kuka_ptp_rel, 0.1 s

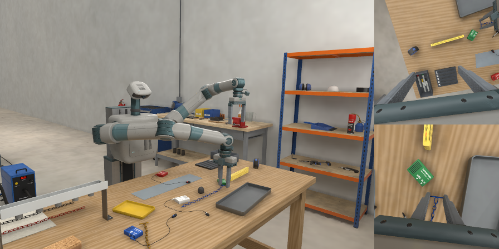R joints 101 -19 -112 53 -66 76 -29, 624 223 30, 0 0 -100, 99 10 0, 39. L joints -4 122 18 93 124 -100 13, 447 554 342, 0 0 -100, 0 -100 0, 128. Torso joints 628. Base. Camera 1555 -935 600, -72 67 -15, 68 73 1

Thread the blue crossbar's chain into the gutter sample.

R: PTP_REL {A1 1.43, A2 0.10, A3 1.06, A4 -0.50, A5 0.68, A6 1.58, A7 -0.42}
R: GRIP(33.3)
